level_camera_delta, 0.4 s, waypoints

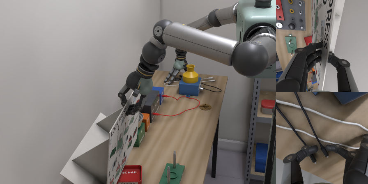R 235 1056 2285, -1 100 0, -87 -1 -49, 17, tips 0 -19 128, 23 103 129, 0 16 130, -23 101 131. L -58 656 1206, -40 91 10, -88 -41 22, 0, tips 0 9 144, 23 -7 146, 0 -7 146, -23 -6 146. Base. Camera 1056, -2 44 90, 100 4 0

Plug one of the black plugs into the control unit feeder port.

R503500498501501501490t500504501i500501500m500494501r500502498 L500499501500500501500t500475484i500512494m500512495r500512494 B500500500
